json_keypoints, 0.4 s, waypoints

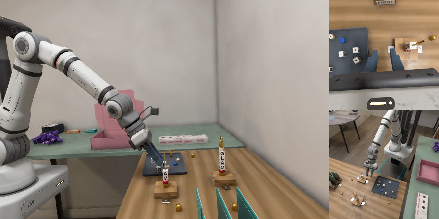R 659 3 86, 52 10 -85, 20 -98 0, 28. Camera 802 -620 329, -18 98 -11, 98 17 -6
{"arm": {"points": [596.8, -9.3, 187.6, 654.1, 26.5, 85.5, 663.8, -20.3, 85.7]}}

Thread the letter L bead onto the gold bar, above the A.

{"arm": {"points": [604.2, 81.1, 164.0, 658.6, 121.8, 62.3, 672.1, 76.0, 62.4]}}
